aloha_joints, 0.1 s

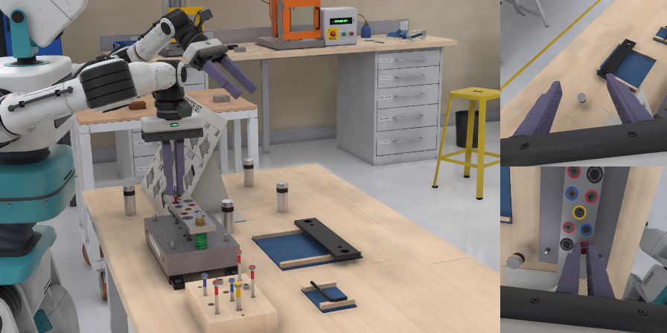R joints 109 28 -100 109 -74 84 -29, 395 -83 149, 0 0 -100, -95 -30 0, 10. L joints 93 61 -65 114 81 -69 -153, 555 192 322, 67 -37 -64, -48 -88 0, 72. Torso joints 377. Base. Camera 557 -1681 636, 0 96 -27, 100 -1 -3
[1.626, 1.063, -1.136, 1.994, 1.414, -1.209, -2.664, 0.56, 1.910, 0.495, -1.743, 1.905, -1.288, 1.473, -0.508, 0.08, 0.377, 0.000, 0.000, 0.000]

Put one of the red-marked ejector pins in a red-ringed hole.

[1.627, 1.063, -1.135, 1.995, 1.414, -1.209, -2.664, 0.56, 1.885, 0.494, -1.760, 1.915, -1.319, 1.450, -0.499, 0.00, 0.377, 0.000, 0.000, 0.000]
